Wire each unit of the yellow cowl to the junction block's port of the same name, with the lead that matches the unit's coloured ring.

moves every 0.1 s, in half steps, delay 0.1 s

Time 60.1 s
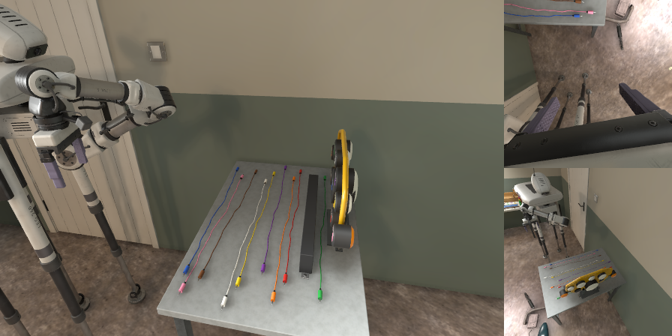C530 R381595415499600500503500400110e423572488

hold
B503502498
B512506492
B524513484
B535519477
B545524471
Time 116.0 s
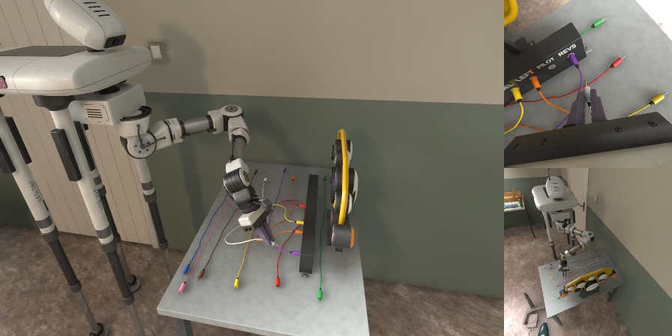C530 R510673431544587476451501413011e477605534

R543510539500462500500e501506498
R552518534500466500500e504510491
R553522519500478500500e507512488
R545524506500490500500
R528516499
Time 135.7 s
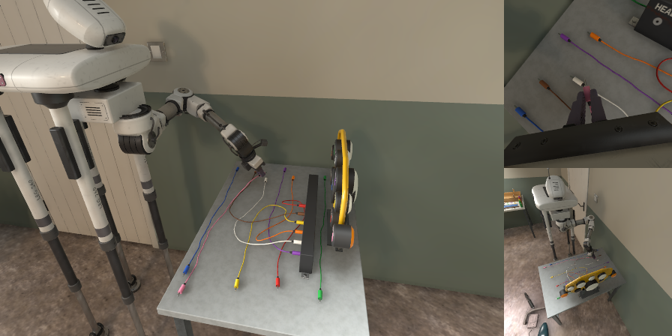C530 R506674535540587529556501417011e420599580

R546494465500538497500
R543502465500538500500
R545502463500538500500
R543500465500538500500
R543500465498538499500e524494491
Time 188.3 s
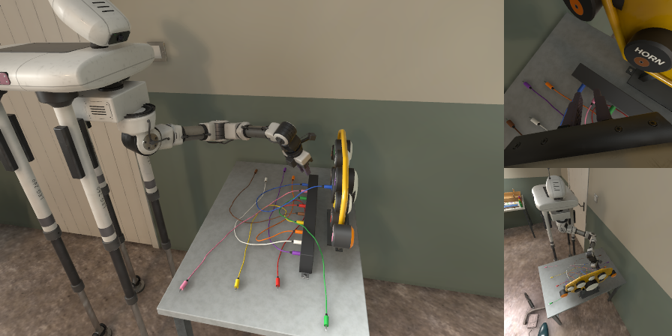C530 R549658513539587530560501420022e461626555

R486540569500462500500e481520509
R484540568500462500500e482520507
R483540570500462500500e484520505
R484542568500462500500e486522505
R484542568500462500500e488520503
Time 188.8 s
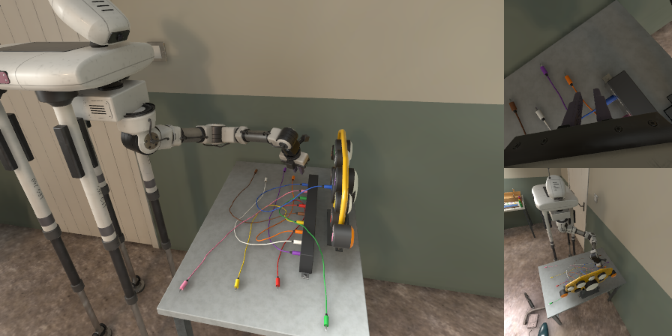C530 R545670533525587543585501448022e455633558

R484540565502462501500e489518502
R486534556502468501500e491514498
R489530544500474500500e493512500
R494516528500484500500
R496506512
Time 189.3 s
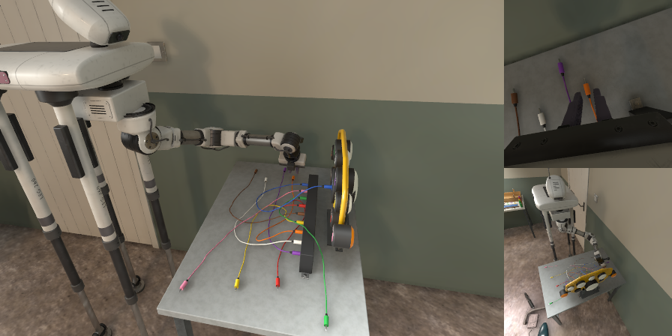C530 R542678546512587548596502472022e453636558

R499500502
R500500500500500500500
hold
hold
R502516504500498500500
R501532508501494498500
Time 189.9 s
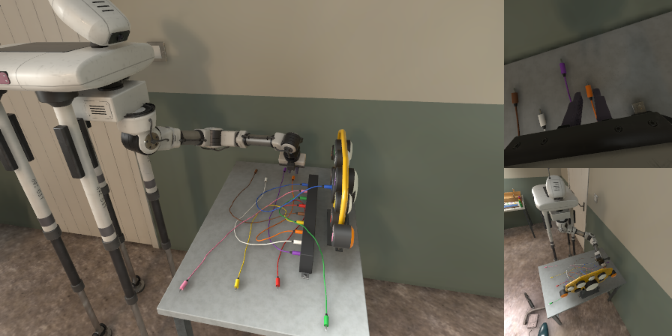C530 R542679547512587548596502473022e453637558

R501540508
R501536508500496500495
R500530503
R500526500
R500516500
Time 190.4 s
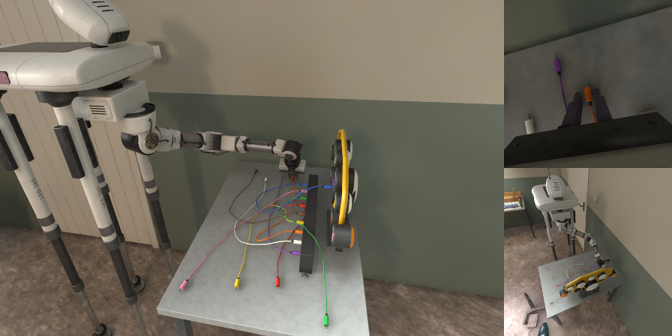C530 R542687548510587548597502476022e453640556

hold
hold
R500504500500500500483
hold
hold
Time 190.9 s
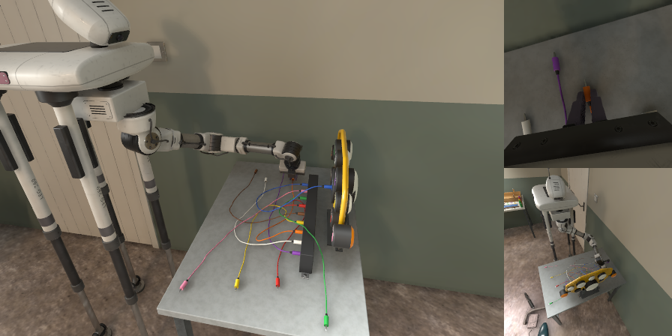C530 R542688548511587549597501476011e452641556

hold
hold
hold
R500478497500504500500e501486508
R502454494500508500500e502474511
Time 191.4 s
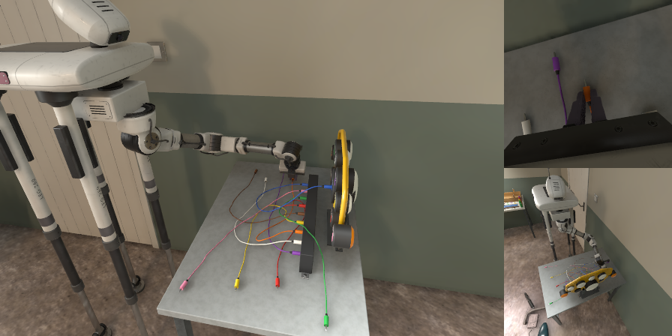C530 R542688548511587549597501476011e453641556

R507442490500518500500e499470514
R512452487500530500500
R517470487500536500500
R518484489500538500500
R518490489500538500500
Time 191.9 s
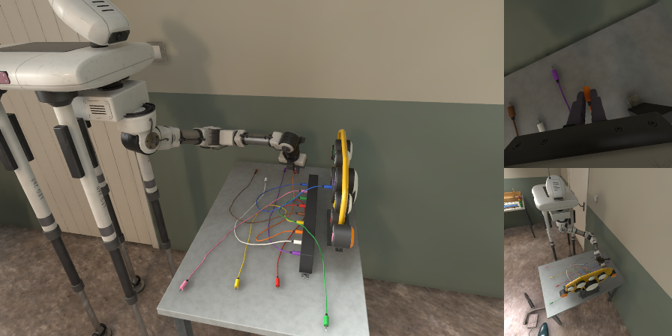C530 R545677545522587545589501455011e452635559

R518490489498538499500
R517488487498538499500e485486516
R517484487500538500500
R516480489500538500500
R515478486500538500500
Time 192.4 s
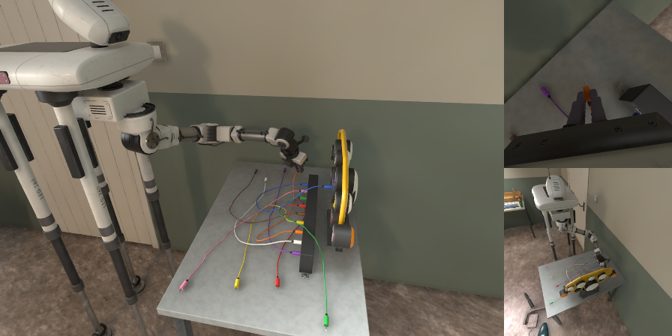C530 R549674542535587534568501427011e448633563

R515474486500538500500
R515468486500538500500
R515464486498538499500e493476512
R515460486498538499500
R515456486500538500500
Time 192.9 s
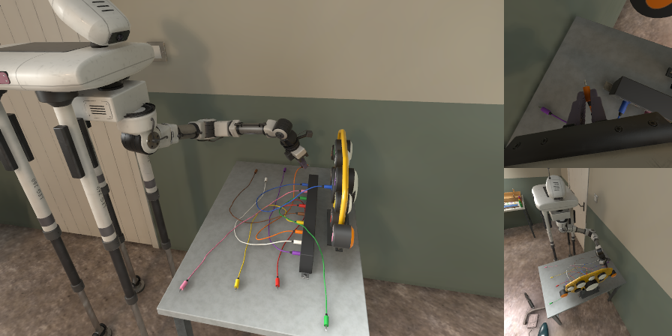C530 R553666539545587519539500408011e446629566

R515452486500538500500
R515448486500536500500
R514446485498536499500
R514446485500538500500
R515448486500538500500e509468502
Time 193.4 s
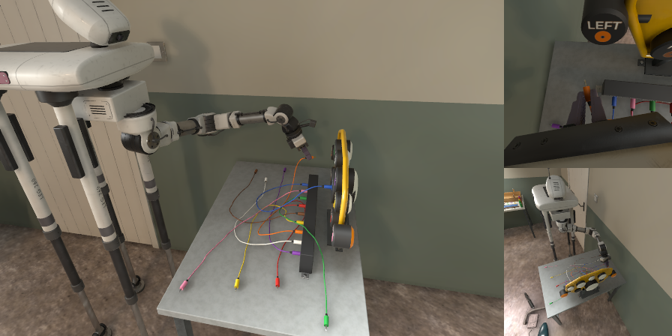C530 R558651534549587501502500400011e447621567

R522454484500538500500
R533464482500534497500
R542488484500522500500
R541510488500510500500
R528514493
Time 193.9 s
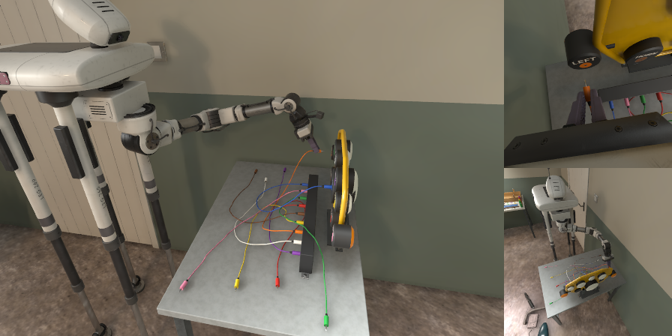C530 R566645530547587488478499403011e454617563

hold
R503500500
hold
hold
hold
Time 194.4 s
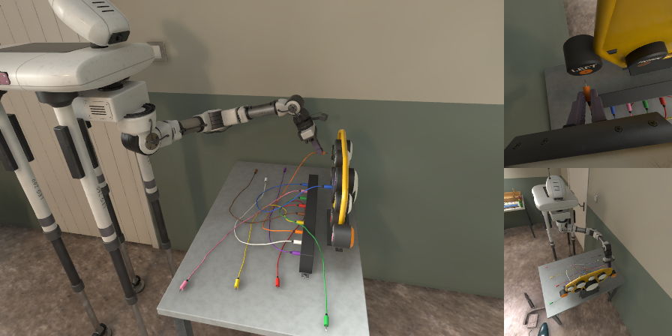C530 R568646530548587488478499403011e455617562

hold
R505500496502502501500
R512498491
R513498490
R512500491
R514500495
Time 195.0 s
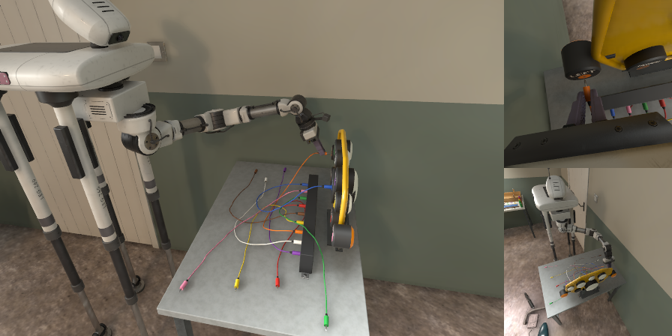C530 R570646528547587489477500403011e457616561

R518500496
R521500495
R522500497e517488487
R521500495
R521500495
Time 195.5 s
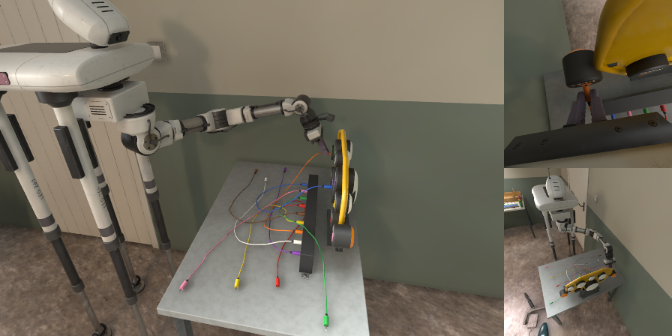C530 R574646527546588489477500403011e461614557

hold
hold
R506500499501500496510
R500500500501500496511
hold
R500500500
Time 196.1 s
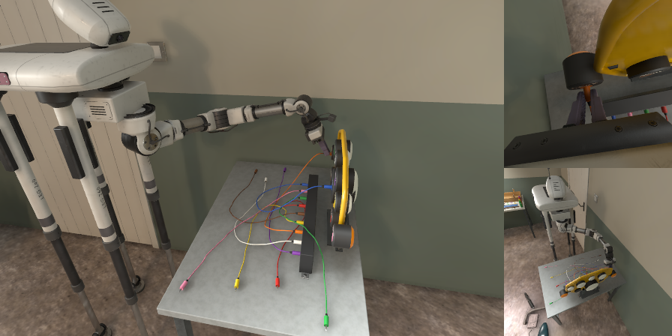C530 R574646527546588489477500403011e462614557

hold
hold
hold
hold
hold
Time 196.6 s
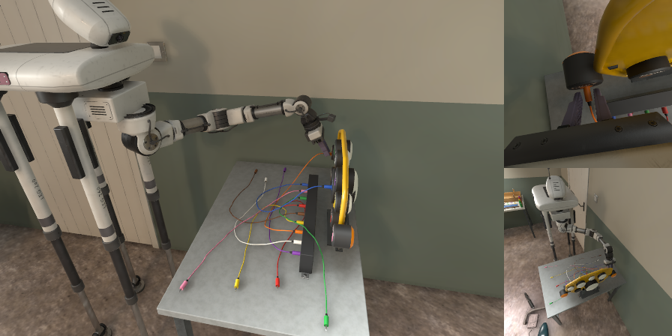C530 R574646527547587489477500403022e461615558

R497498500
R485480504500498500500
R467464511500494500500
R449474522498482499500
R437498531500468500500e449504539
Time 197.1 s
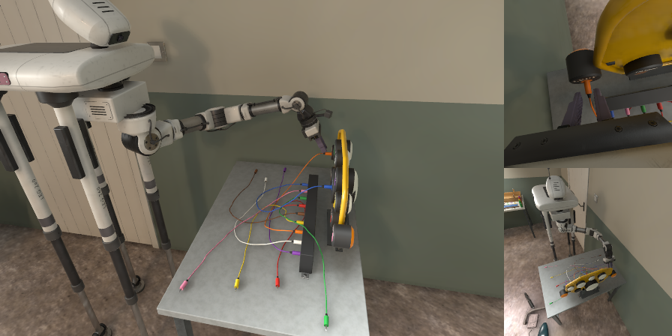C530 R570641529548587491480500402022e459613560

R436518532500462500500e447508538
R439526532500462500500e449512532
R438530534499462502500
R439528532499462502500
R439532532499464502500
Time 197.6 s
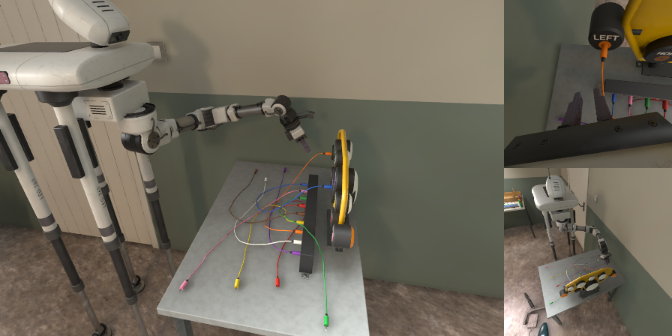C530 R551647538548587509518500402022e443618570

R439532532500464500500e457516518
R438532534502462501500
R438532534502462501500
R436534532499462502500
R436536532499462502500e460522510
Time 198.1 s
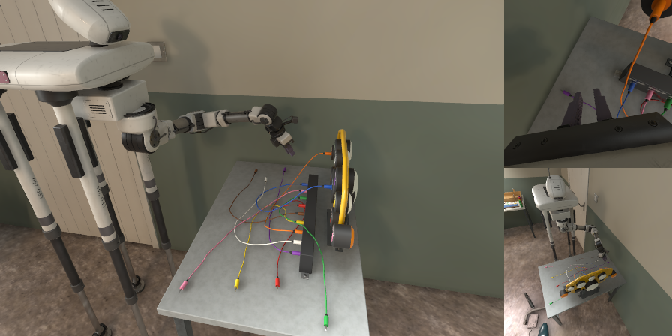C530 R535655547542587525550501413022e432624574

R436536532500462500500e461518509
R437538531500462500500e462522507
R436540530499462502500e462526504
R436540532500462503500e463528503
R436540532502462501500e462528501
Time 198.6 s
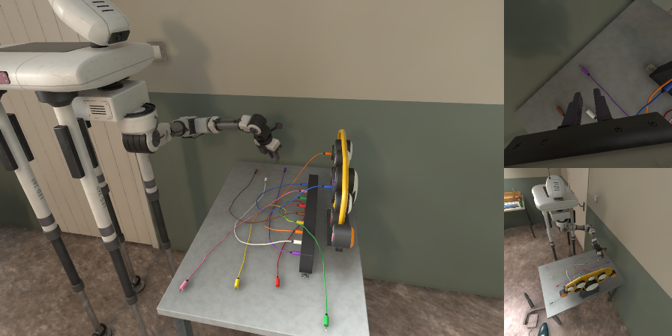C530 R520664555532587537574501433022e423629576

R435542531500462500500e461530499
R436542530500462500500e460530497
R437540528499464502500e462528497
R444536526500468503500e467522498
R455528521502474501500e473504503
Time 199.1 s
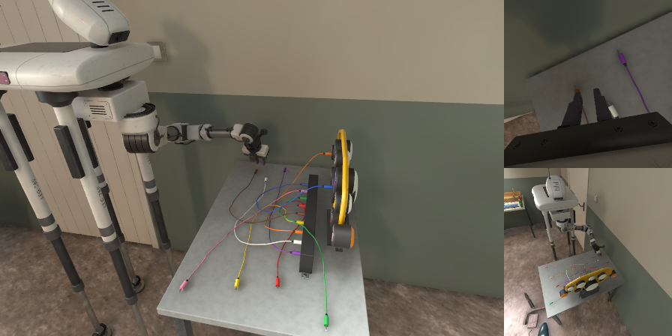C530 R502676563517587546593501463022e411637575

R474516511500484500500e485486506
R489506504e494480508
Re499486504
hold
hold
